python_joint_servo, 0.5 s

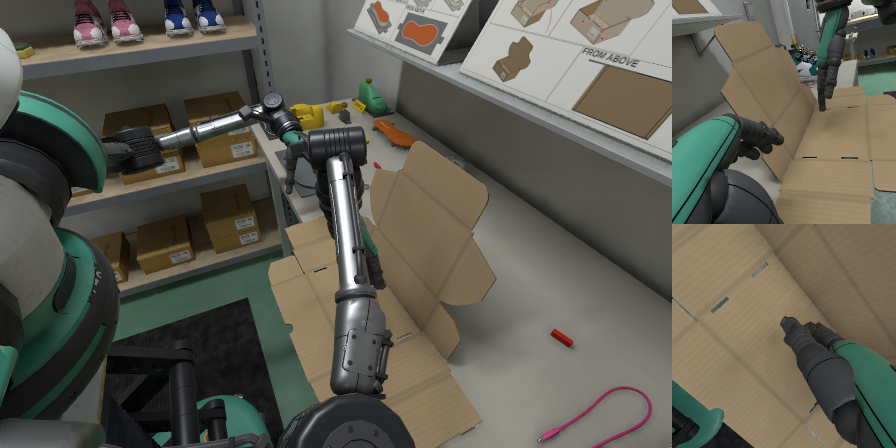R joints 80 18 -66 97 73 -114 60, 413 -6 944, -59 -19 -78, 78 12 -62, 28, tips 56 102 76, 27 141 100, 5 149 107, -17 142 102, -39 120 89. L joints 33 59 -16 88 124 -79 -47, 475 267 935, -19 -55 -81, -52 76 -39, 96, tips 15 12 123, 21 -106 124, 4 -106 125, -12 -106 122, -28 -104 102. Torso joints 219. Base. Camera 305 -367 1371, 27 72 -64, 92 -38 -4
right.servo_j([1.403, 0.311, -1.147, 1.694, 1.266, -1.993, 1.049])
right.gripper.move(0.028)
right.move_thumb(0.056, 0.102, 0.076)
right.move_index(0.027, 0.141, 0.100)
right.move_middle(0.005, 0.149, 0.107)
right.move_ring(-0.017, 0.142, 0.102)
right.move_little(-0.039, 0.120, 0.089)
left.servo_j([0.580, 1.035, -0.283, 1.531, 2.167, -1.385, -0.813])
left.gripper.move(0.096)
left.move_thumb(0.015, 0.012, 0.123)
left.move_index(0.021, -0.106, 0.124)
left.move_middle(0.004, -0.106, 0.125)
left.move_ring(-0.012, -0.106, 0.122)
left.move_little(-0.028, -0.104, 0.102)
torso.move(0.219)
base.move(0.000, 0.000, 0.000)

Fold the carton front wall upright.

right.gripper.move(0.000)
right.move_thumb(0.033, 0.079, 0.096)
right.move_index(0.029, 0.110, 0.121)
right.move_middle(0.005, 0.040, 0.065)
right.move_ring(-0.010, 0.036, 0.063)
right.move_little(-0.022, 0.037, 0.057)
left.servo_j([0.581, 1.035, -0.283, 1.530, 2.167, -1.385, -0.813])
left.move_ring(-0.012, -0.107, 0.122)
